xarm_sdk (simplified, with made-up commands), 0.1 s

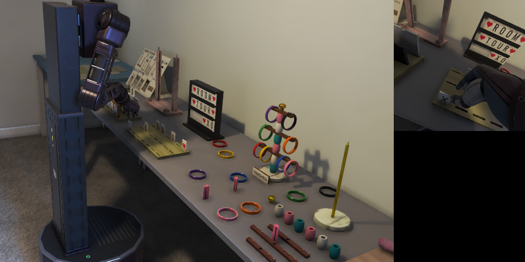R 236 80 78, 3 34 -94, 100 -9 0, 7, tips 13 25 105, 13 53 105, 5 36 62, -9 34 55, -18 33 50. Base. Camera -499 -1739 738, 49 80 -35, 86 -51 6
arm.set_servo_cartesian([236.3, 80.1, 77.6, 179.8, -19.7, 85.1])
arm.set_gripper_position(72)
arm.move_thumb(12.7, 25.5, 104.6)
arm.move_index(12.8, 53.4, 105.4)
arm.move_middle(5.4, 36.4, 62.0)
arm.move_ring(-8.5, 34.1, 55.3)
arm.move_little(-18.3, 33.1, 50.0)
base.move(0.0, 0.0, 0.0)

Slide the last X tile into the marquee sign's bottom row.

arm.set_servo_cartesian([236.0, 80.3, 74.7, 179.8, -19.7, 85.1])
arm.set_gripper_position(76)
arm.move_thumb(12.7, 25.6, 104.6)
arm.move_index(13.1, 53.7, 105.9)
arm.move_middle(5.4, 36.3, 62.0)
arm.move_ring(-8.5, 34.2, 55.3)
arm.move_little(-18.1, 33.2, 50.0)
